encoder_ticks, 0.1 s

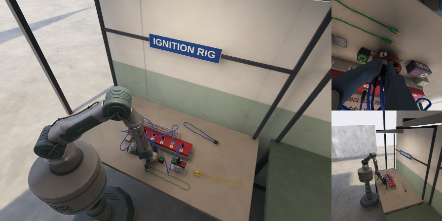R joints 81 51 122 84 24 -149, 203 -421 87, 41 0 -91, 22 97 10, 12. Torso joints 330. Base. Camera -422 -558 1179, 70 4 -71, 7 -100 2
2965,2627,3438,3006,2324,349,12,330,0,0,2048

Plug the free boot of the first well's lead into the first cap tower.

2965,2629,3433,2985,2326,373,22,330,0,0,2048
